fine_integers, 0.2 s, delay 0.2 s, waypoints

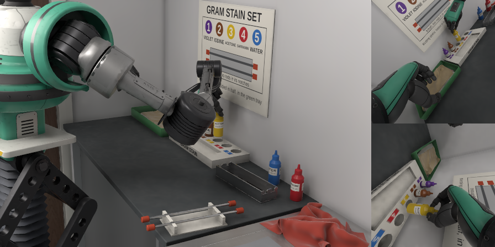R 595 -158 981, 54 -19 -82, 33 94 0, 5, tips 15 33 124, 15 61 125, 7 45 63, -10 43 56, -22 42 51. L 517 212 1016, 16 -18 -97, -67 70 -24, 34, tips 15 -23 124, 21 -72 125, 4 -72 125, -13 -72 122, -27 -74 109. Base. Camera -574 -1107 1422, 70 65 -31, 69 -73 1
59471,-15771,98093,4220,25056,-1385,519,1500,3288,12419,1542,6111,12519,692,4504,6289,-986,4336,5559,-2181,4186,5059,51740,21181,101554,-11378,28149,-3479,3382,1533,-2277,12400,2103,-7155,12526,383,-7164,12503,-1278,-7215,12192,-2747,-7393,10920,0,0,0

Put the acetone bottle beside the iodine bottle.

60474,-14721,97558,4208,24981,-1234,0,1586,4822,11947,1741,4704,12039,689,4508,6285,-998,4362,5541,-2109,4090,5123,51745,21164,101589,-11541,28028,-3606,3404,1544,-2253,12402,2100,-7160,12524,386,-7170,12499,-1276,-7221,12189,-2742,-7429,10919,1,-19,0
